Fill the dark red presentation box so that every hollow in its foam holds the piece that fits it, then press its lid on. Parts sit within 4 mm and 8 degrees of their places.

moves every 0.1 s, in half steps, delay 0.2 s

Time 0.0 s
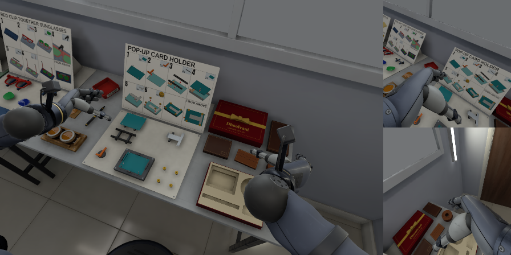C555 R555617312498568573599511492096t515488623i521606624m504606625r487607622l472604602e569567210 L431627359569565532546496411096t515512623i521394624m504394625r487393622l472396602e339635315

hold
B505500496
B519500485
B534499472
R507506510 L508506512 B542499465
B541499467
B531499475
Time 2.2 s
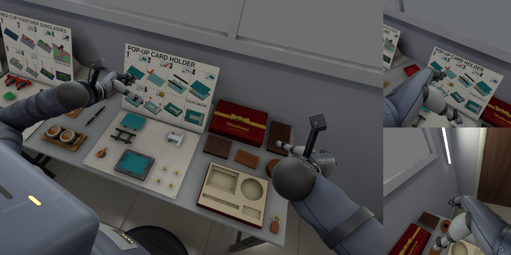C555 R573617317506568573598511481096t515488623i521606624m504606625r487607622l472604602e574567214 L454627377572565524535496406096t515512623i520394624m504400625r487395622l472396602e358635344

Li497500500m502525462r502539448l506551460
Lm501507480r502513465l504524457
Lm500502493r501501488l500503472
Lm500501495l500500492
L498502501500502500500t500496501i500508501m500500496r500499496l500499496
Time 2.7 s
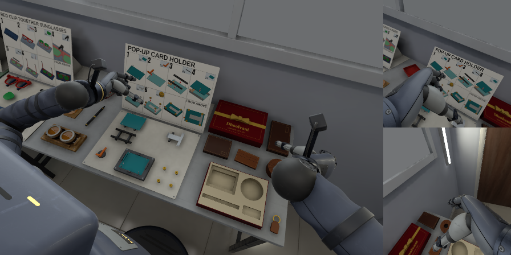C555 R573617317506568573598511481096t515488623i521606624m504606625r487607622l472604602e574567214 L454627377572565524535496406072t515512623i515395624m506456579r490460570l479462567e358635344

L491508505504510502500t500488501i500516500
L480516510506520506500t500487501i500515496
L469522511509528507500t500489498i500513487
L466524513510532508500t500490493i501512484
L466524513510532508500t500488485i501511489
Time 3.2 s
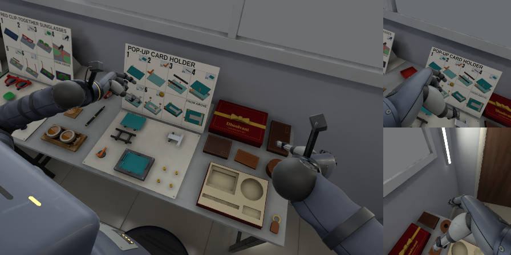C555 R573617317506568573598511481096t515488623i521606624m504606625r487607622l472604602e574567214 L451630379572567519525500403050t515500624i515413622m506456574r490459566l479461560e352633340

L467524515511534507500t500490485i501510495
L467526515511534507500t501489490i501509499
L467526515510534508500t501489496
L467526515510534508500t501490498i500504500
L467526515510534508500t500498499i500502500
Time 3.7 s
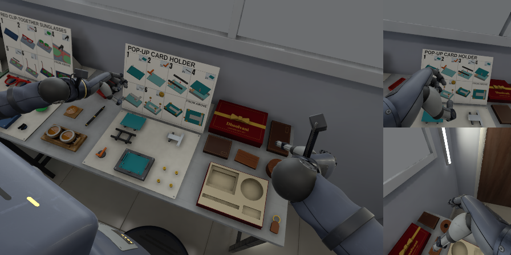C555 R572617317506568573598511481096t515488623i521606624m504606625r487607622l472604602e574567214 L442637382570571503494510401023t516482607i517431608m506457574r490459566l479461560e334617326

L467524515510534508500t500501500
L467524515512532509500t500499500
L467524515512532509500t501497500
L467526515511534510500t500499499i500502499
L469526514511536507500t500496499i501506498m500500498r500500498l500500498
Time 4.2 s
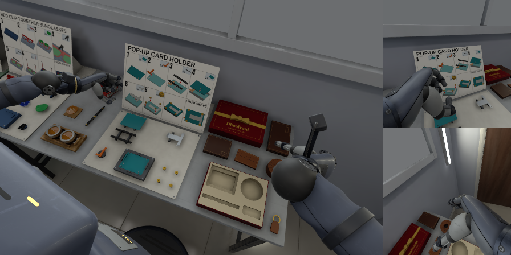C555 R572617317506568573598511481096t515488623i521606624m504606625r487607622l472604602e574567214 L433644385563577490463518409016t517475607i517433608m506457574r490459566l479461560e330606320

L470526513511536507500t500499500i500501500m501500500r500501500l500501500
L470524513512534509500t500496499i500503499m500500499r500500499l500500499
L470524513512534509500t500500501i499497501m500500501r500500501l501500501
L469524511510534508500
L469524511510534508500l500500501
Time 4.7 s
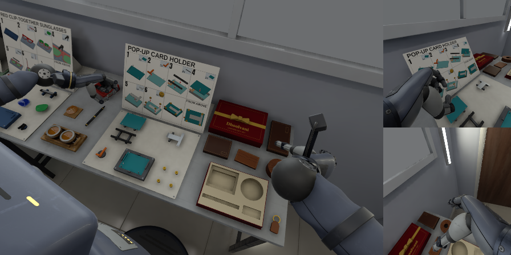C555 R572617317506568573598511481096t515488623i521606624m504606625r487607622l472604602e574567214 L424651389551583479435522427010t517471606i518436607m506457573r490460565l478461559e331611322

L469526514511534510500i500499500
L470526513511534510500
L470526513511534510500
L469526511510534508500
L469526511510534508500
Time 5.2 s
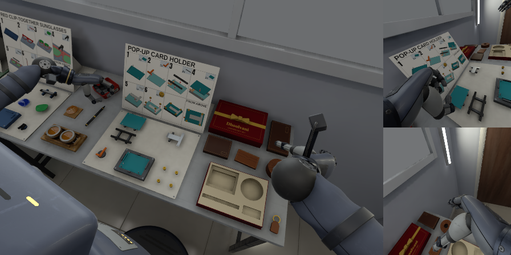C555 R572617317506568573598511481096t515488623i521606624m504606625r487607622l472604602e574567214 L415658392537589474414522454012t517472607i517433608m506457574r490460566l478461560e336622327

L469526511511534510500
L470526513511534510500
L470526513511534510500
L469526511512532509500
L469526511512532509500
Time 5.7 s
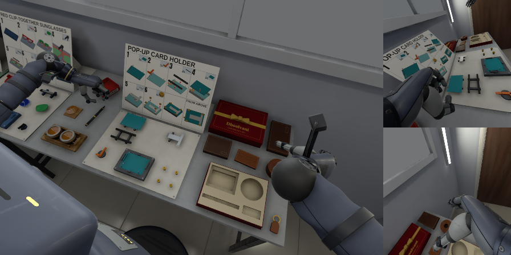C555 R572617317506568573598511481096t515488623i521606624m504606625r487607622l472604602e574567214 L406666396521594473403518486012t517472607i517433608m506457574r490460566l478461560e344630334

L469528511511534510500
L469530511511534510500
L469530511511534510500
L469532511511534510500
L471538510511534510500
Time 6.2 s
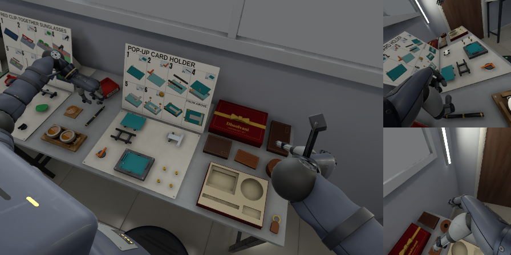C555 R572617317506568573598511481096t515488623i521606624m504606625r487607622l472604602e574567214 L397673399506598479402509518012t517472607i517433608m506457574r490460566l478461560e352632341

L473544509510532508500
L481552507506520506500
L490556503503510505500
L496538500
hold
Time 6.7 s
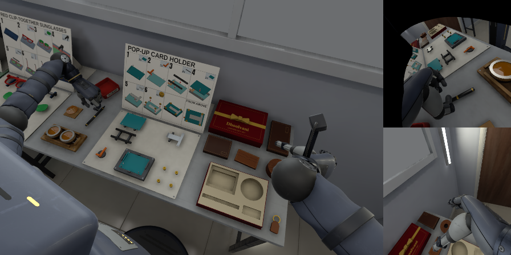C555 R572617317506568573598511481096t515488623i521606624m504606625r487607622l472604602e574567214 L390686402495599486410501543012t517472607i517433608m506457574r490460566l478461560e360634346

hold
hold
L499518498502498499500e495502496
L497536499e501506497
L497542499
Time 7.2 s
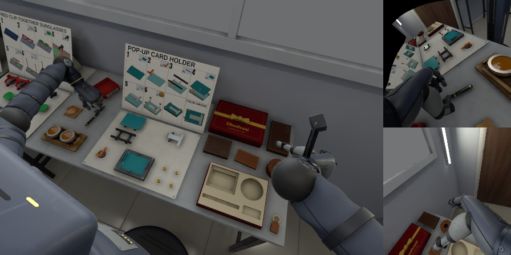C555 R572617317506568573598511481096t515488623i521606624m504606625r487607622l472604602e574567214 L390689402494599487410500544012t517472607i517433608m506457574r490460566l478461560e361635346

L499538498
L499530498
L500520500
L500512500
L500504500
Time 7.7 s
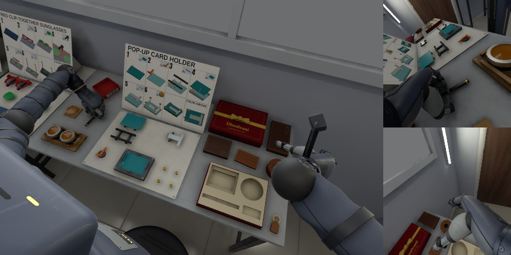C555 R572617317506568573598511481096t515488623i521606624m504606625r487607622l472604602e574567214 L389699401494599488410500543012t517472607i517433608m506457574r490460566l478461560e363638346

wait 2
Lt501495500i501505500
hold
Li500505500
Lt500498500i500505500
Li500505500
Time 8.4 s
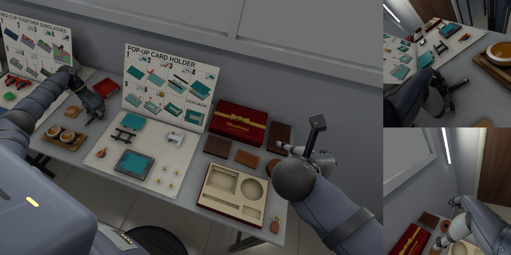C555 R572617317506568573598511481096t515488623i521606624m504606625r487607622l472604602e574567214 L389699401494599488410500543007t518469606i518437608m506457574r490460566l478461560e363638346

Lt500498500i501505500
Lt500497500i501505500
Lt500497500i501505500
Lt500500499i500501499
Lt500498498i500502498m500500498r500500497l501500498
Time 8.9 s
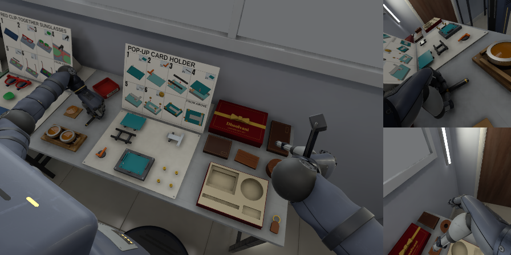C555 R572617317506568573598511481096t515488623i521606624m504606625r487607622l472604602e574567214 L389699401494599488410500543000t518466606i519444608m506457574r490460566l478461560e363638346

Lm500500497
Lt500496499i500503499m500500497r500500497l501500497
Lm500500497r500500497
Lm500500497r500500497l500500498
Li501504499m500500497r500500497l500500498
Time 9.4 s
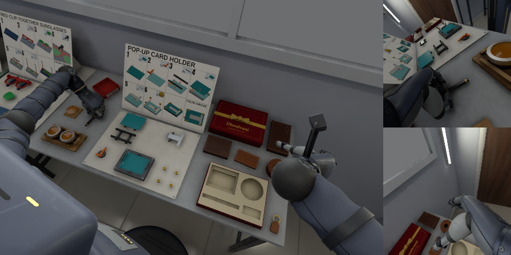C555 R572617317506568573598511481096t515488623i521606624m504606625r487607622l472604602e574567214 L389700401494599488410500543000t518465606i519444607m506457571r490460563l479461557e363638346

L500488500
L500468500m500500497r500499498l500499498
L500440500
L500416500
L513410490499494498500m500499499r499499499l500499499
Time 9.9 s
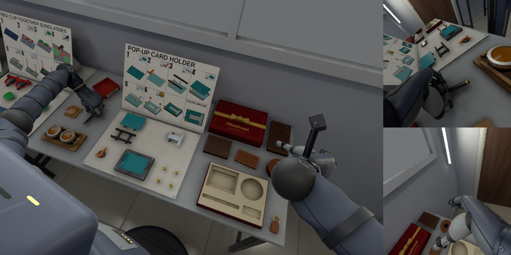C555 R572617317506568573598511481096t515488623i521606624m504606625r487607622l472604602e574567214 L389695401494599488410500543000t517465606i519445608m507457566r491459559l479460554e362637345

L534418475499488498500
L554438461497482499500e455484471
L569456452497476499500e457486470
L578472447497472499500e461490470
L581480445499472498500
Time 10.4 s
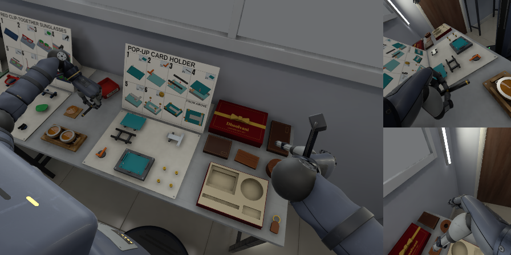C555 R572617317506568573598511481096t515488623i521606624m504606625r487607622l472604602e574567214 L398675395496599487406500533000t517465606i519445608m506456565r490458558l478459553e353631341

L581486445498472497500
L581490445498472497500
L581494445496470498500
L581496445497470499500
L583500444499472498500
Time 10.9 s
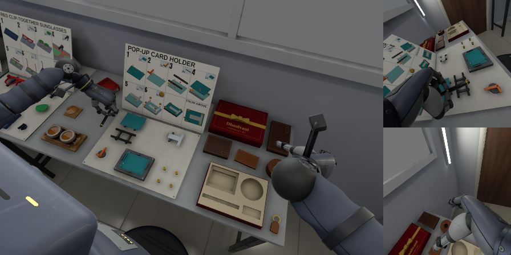C555 R572617317506568573598511481096t515488623i521606624m504606625r487607622l472604602e574567214 L420670380500599485400501508000t517465606i519445608m506456565r490458558l478459553e344629335

L583500444499472498500
L583500444498472497500
L581500445499472498500
L581500445499472498500
L581498445499470498500
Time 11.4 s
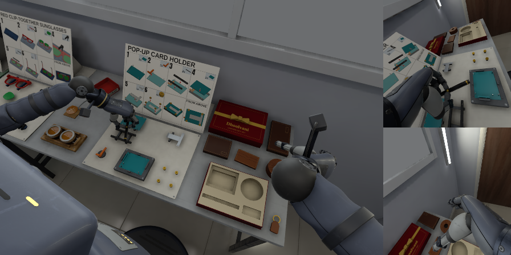C555 R572617317506568573598511481096t515488623i521606624m504606625r487607622l472604602e574567214 L442670365504599484402502482000t517465606i519445608m507456565r490458558l478459553e345632335

L581498445499470498500
L583500444497472499500
L583500444497472499500
L581498445499472498500t502496499r500499499l500500499
L580498443499472498500
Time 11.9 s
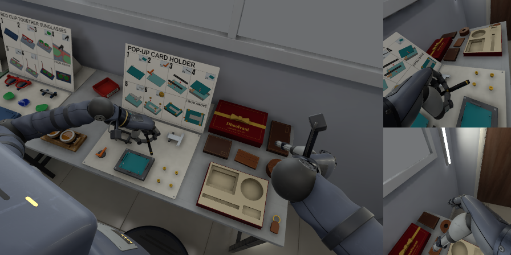C555 R572617317506568573598511481096t515488623i521606624m504606625r487607622l472604602e574567214 L464670350509598484410502457000t517465606i519445608m506456565r490458558l478459553e358642340

L580500443499470498500e611546515
L581500445500470500500
L583498444498472501500
L583500444497472499500
L580502443500472500500
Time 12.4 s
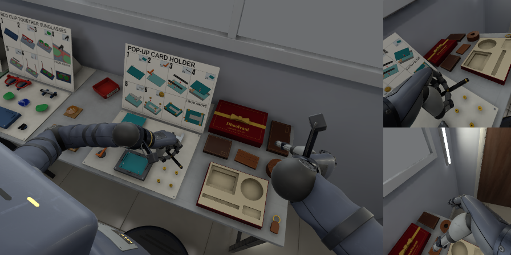C555 R572617317506568573598511481096t515488623i521606624m504606625r487607622l472604602e574567214 L487670335514598487425502434000t519465607i519445608m506456565r490458557l478459552e387656344

L580502443500472500500e621504484
L582504442499472498500e615488485
L581506445499472498500e611492471
L580510443498474501500e609496456
L580514443498474501500e601480463
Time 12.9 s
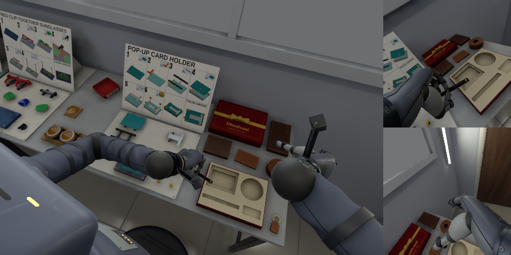C555 R572617317506568573598511481096t515488623i521606624m504606625r487607622l472604602e574567214 L509670319518598489445501417000t519465607i519445608m506456565r490458557l478459552e420660340

L578520444499474498500e596460473
L566538454499476498500e575454486
L546560468499484498500e547464493
L525570483499492498500e518490492
L509564495e498512492
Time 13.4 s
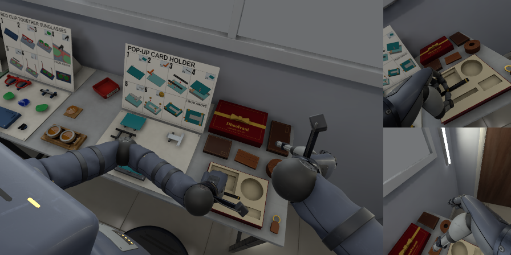C555 R573617316506568573598511481096t515488623i521606624m504606625r487607622l472604602e574567214 L529678305520598493466500406000t519465607i519445608m506456565r490458557l478459552e446653332

L499544498
L498520501500500500500
Lt500496498i501504498
hold
hold
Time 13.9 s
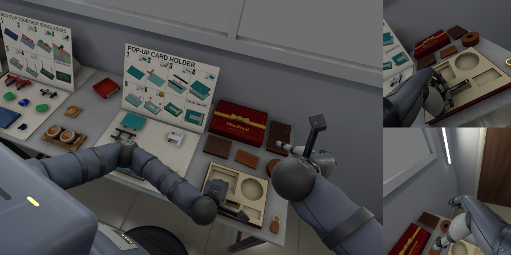C555 R572617317506568573598511481096t515488623i521606624m504606625r487607622l472604602e574567214 L531690304521598493468500405000t519465607i519445608m506456565r490458557l478459552e448653330

hold
hold
hold
hold
L498502497500498500500
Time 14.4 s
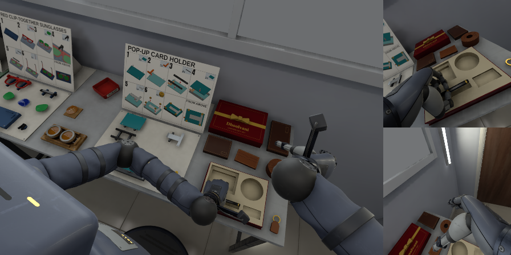C555 R572617317506568573598511481096t515488623i521606624m504606625r487607622l472604602e574567214 L531690304521598493468500405000t519465606i520445608m506456565r490458557l478459552e448653330

L496504493500496500500
L499508494
L499510498
L500510500
L500508500
hold
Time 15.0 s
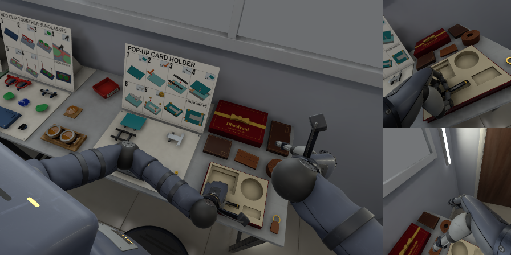C555 R573617317506568573598511481096t515488623i521606624m504606625r487607622l472604602e574567214 L531691303521598494469500405000t519465606i520445608m506456565r490458557l478459552e448654329

L499502498
hold
hold
Lt500497499i500504498
Lt500499499i500501499
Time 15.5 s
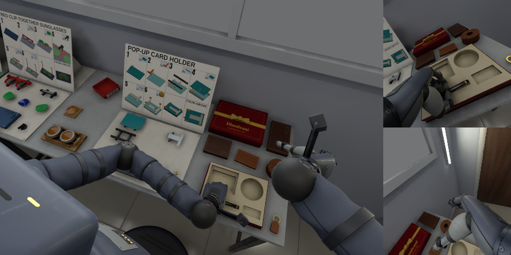C555 R573617317506568573598511481096t515488623i521606624m504606625r487607622l472604602e574567214 L531693303521598494469500405000t519465606i520445608m506456565r490458557l478459552e448655329

Lt500501500i500499500
Lt500502500i500498500
Lt500504501i500496500
Lt500506500i500493500m500500501r500500501l500500501
Lt500504500i499493500m500501505r500500503l500500503
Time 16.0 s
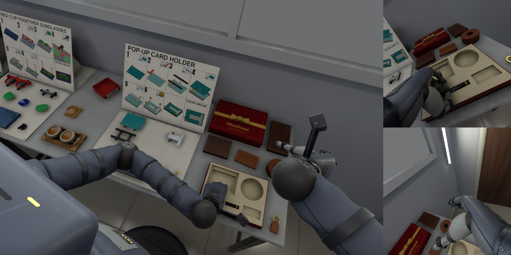C555 R573617317506568573598511481096t515488623i521606624m504606625r487607622l472604602e574567214 L531693303521598494470500405001t519466606i520444608m506456565r490458557l478459552e448655329

Lt499501500m500501507r500500504l500500503
L500498500i498498500m500500506r500500504l501502505
L500492500t499500500m500500504r500503504
L500482500r500502504l501501503
L500468500m500500502r500501503
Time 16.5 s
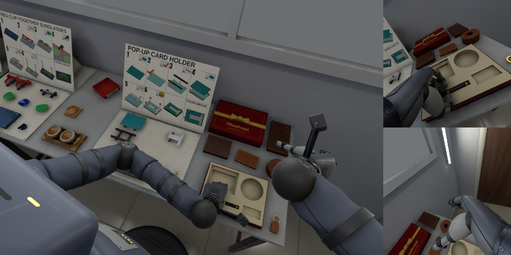C555 R573617317506568573598511481096t515488623i521606624m504606625r487607622l472604602e574567214 L531692303521598494470500405009t518470607i518436608m506456572r490458562l478460557e448655329

L496454505l500500501
L480440521499502498500r500500501e493462539
L461436540499504498500e476434573
L442452560498508497500e445436584
L429474572496510498500e413464577
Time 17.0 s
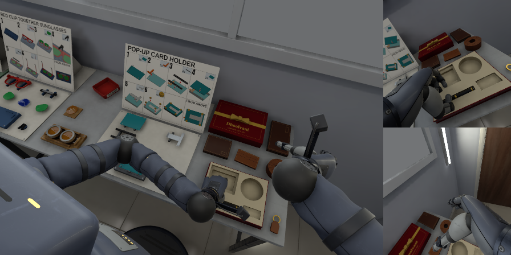C555 R573617316506568573598511481096t515488623i521606624m504606625r487607622l472604602e574567214 L528680306522597493469500405009t517470607i517436608m507457574r490460566l478461559e448650332

L422486576496510498500e393482566
L422490576498510497500e386486554
L425490577498510497500e379482544
L425490577498510497500e375492528
L425488577498510497500
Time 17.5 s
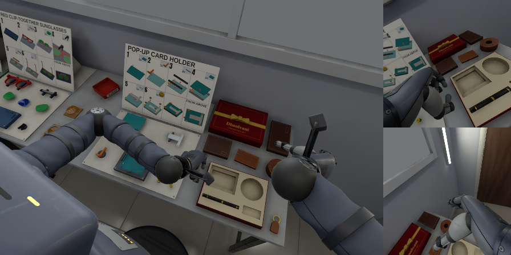C555 R572617317506568573598511481096t515488623i521606624m504606625r487607622l472604602e574568214 L509674325524596489460499408009t517470607i517436608m507457574r490460566l478461559e425640352

L424490575498510497500
L425488577497510495500
L424490575495510496500
L424490575498510497500e384460485
L424490575498510497500
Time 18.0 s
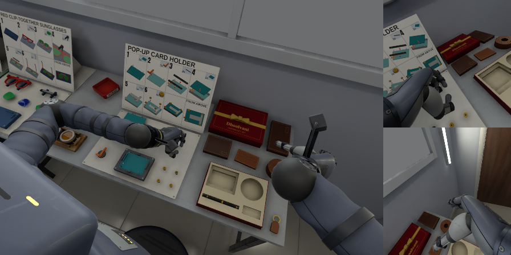C555 R572617317506568573598511481096t515488623i521606624m504606625r487607622l472604602e574567214 L489671346526595484452499412009t517470607i517436608m507457574r490460566l478461559e390636356

L422488572498510497500
L418488570497510495500
L415488564497512495500
L411488562497512495500
L408488557497514495500
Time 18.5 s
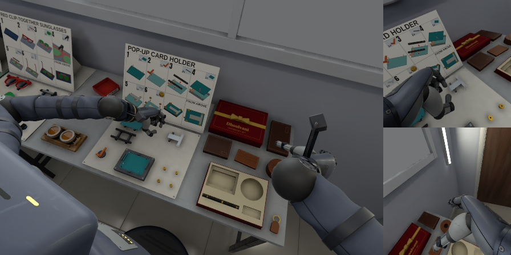C555 R572617317506568573598511481096t515488623i521606624m504606625r487607622l472604602e574567214 L468668365528594479443499418009t517470607i517436608m507457574r490460566l478461559e361626349

L408488552497514495500
L406486549496514493500
L406488546496516493500
L419490539497514495500
L438492530498510497500
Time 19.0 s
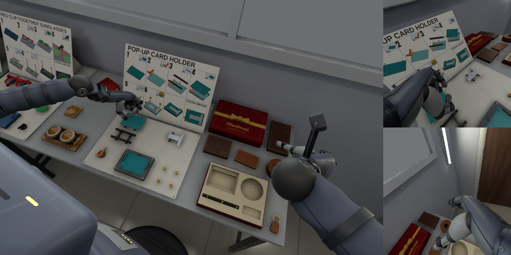C555 R572617317506568573598511481096t515488623i521606624m504606625r487607622l472604602e574567214 L442665380530591473433500426009t517470607i517436608m507457574r490460566l478461559e343617337

L465496516499506498500
hold
L500500500
L502500499
hold
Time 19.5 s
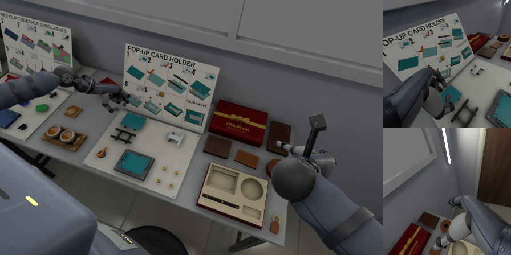C555 R572617317506568573598511481096t515488623i521606624m504606625r487607622l472604602e574567214 L431663385530590470429501430009t517470607i517436608m507457574r490460566l478461559e338614332

Ri499500500m500493500r500499500
Ri497500500m500467494r500480501l501492504
Ri495500500m501445473r501448487l503463506
Rm502451457r502439457l507439486
Ri497500500m502475462r502461448l506449460
Rm501493480r502488463l504476457
